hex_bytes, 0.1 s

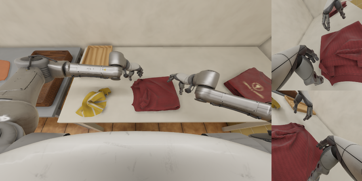R 266 569 351, 0 100 -1, -45 1 89, 104, tips 9 -9 133, 25 111 135, 7 111 136, -12 112 132. L -3 571 434, -1 100 -1, -84 -1 -55, 59, tips 12 -13 134, 25 -88 135, 7 -88 135, -11 -89 131. Base. Head 0 60. Camera 675, 0 87 49, 100 0 0

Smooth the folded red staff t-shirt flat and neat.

82682183A7E97F77E600980080080080080080080080080080080080087679882781780E7596ED800800800800800800800800800800800800800800800800800
